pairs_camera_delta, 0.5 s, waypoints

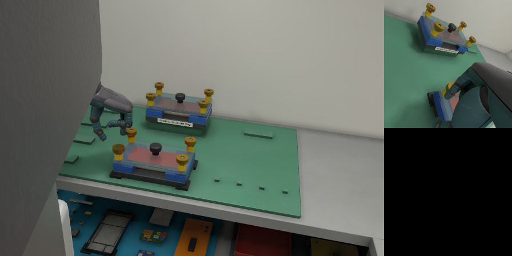R -185 11 913, -5 88 47, 84 -22 49, 18, tips 15 20 122, 16 70 123, 6 37 86, -9 31 78, -18 32 70. Base. Camera 536, 5 -88 -47

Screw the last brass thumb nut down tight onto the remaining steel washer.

position x=-3 y=-12 z=+18 rotation rx=+0.1 ry=-0.3 rz=+0.0 grip=+3 thumb thumb_x=+0 thumb_y=+0 thumb_z=+0 index index_x=-1 index_y=+6 index_z=+0 middle middle_x=+0 middle_y=+0 middle_z=+0 ring ring_x=+0 ring_y=+0 ring_z=-1 little little_x=+1 little_y=+0 little_z=+0 | base forward=+0 left=+0 turn_left=+0.0
